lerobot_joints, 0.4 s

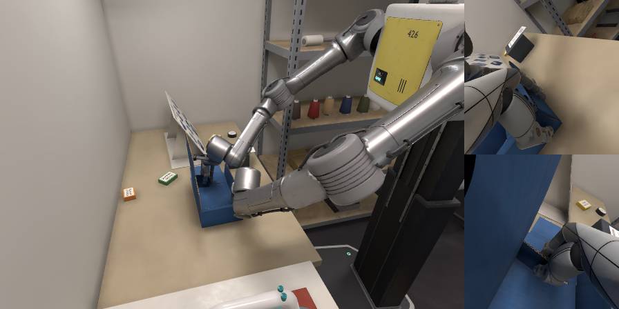R joints 50 18 -76 58 31 -84 146, 703 -169 35, 15 12 -98, 15 -98 -9, 0, tips 18 45 133, 25 60 137, 7 58 134, -11 50 130. L joints 59 31 -102 67 -49 20 93, 568 13 39, 16 -1 -99, 7 100 1, 94, tips 13 -18 132, 25 -90 137, 4 -165 110, -12 -87 133. Torso joints 914. Base. Camera 643 725 700, -6 -86 -51, -100 7 0
{"right_j1.pos": 49.8, "right_j2.pos": 17.7, "right_j3.pos": -75.7, "right_j4.pos": 57.9, "right_j5.pos": 31.1, "right_j6.pos": -83.6, "right_j7.pos": 145.7, "right_grip.pos": 0, "right_thumb_x.pos": 17.8, "right_thumb_y.pos": 45.2, "right_thumb_z.pos": 132.8, "right_index_x.pos": 25.2, "right_index_y.pos": 59.7, "right_index_z.pos": 137.2, "right_middle_x.pos": 7.0, "right_middle_y.pos": 57.9, "right_middle_z.pos": 134.0, "right_ring_x.pos": -11.3, "right_ring_y.pos": 50.3, "right_ring_z.pos": 129.7, "left_j1.pos": 59.1, "left_j2.pos": 30.6, "left_j3.pos": -102.4, "left_j4.pos": 66.7, "left_j5.pos": -49.2, "left_j6.pos": 19.6, "left_j7.pos": 92.6, "left_grip.pos": 90, "left_thumb_x.pos": 13.4, "left_thumb_y.pos": -17.8, "left_thumb_z.pos": 131.6, "left_index_x.pos": 25.1, "left_index_y.pos": -89.8, "left_index_z.pos": 137.5, "left_middle_x.pos": 4.1, "left_middle_y.pos": -165.4, "left_middle_z.pos": 109.7, "left_ring_x.pos": -11.8, "left_ring_y.pos": -87.2, "left_ring_z.pos": 133.4, "t1.pos": 913.6, "forward.pos": 0.0, "left.pos": 0.0, "turn_left.pos": 0.0}

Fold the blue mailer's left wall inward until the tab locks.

{"right_j1.pos": 49.8, "right_j2.pos": 17.3, "right_j3.pos": -75.9, "right_j4.pos": 57.1, "right_j5.pos": 31.4, "right_j6.pos": -83.1, "right_j7.pos": 145.4, "right_grip.pos": 0, "right_thumb_x.pos": 27.8, "right_thumb_y.pos": 66.2, "right_thumb_z.pos": 123.6, "right_index_x.pos": 22.1, "right_index_y.pos": 43.1, "right_index_z.pos": 131.1, "right_middle_x.pos": 6.2, "right_middle_y.pos": 49.9, "right_middle_z.pos": 130.2, "right_ring_x.pos": -11.3, "right_ring_y.pos": 49.5, "right_ring_z.pos": 129.7, "left_j1.pos": 59.2, "left_j2.pos": 30.4, "left_j3.pos": -102.3, "left_j4.pos": 66.5, "left_j5.pos": -49.2, "left_j6.pos": 19.8, "left_j7.pos": 92.5, "left_grip.pos": 69, "left_thumb_x.pos": 14.0, "left_thumb_y.pos": -20.4, "left_thumb_z.pos": 131.0, "left_index_x.pos": 25.3, "left_index_y.pos": -69.3, "left_index_z.pos": 134.7, "left_middle_x.pos": 4.0, "left_middle_y.pos": -164.8, "left_middle_z.pos": 110.2, "left_ring_x.pos": -11.8, "left_ring_y.pos": -83.2, "left_ring_z.pos": 132.4, "t1.pos": 913.3, "forward.pos": -0.1, "left.pos": 0.0, "turn_left.pos": 0.0}
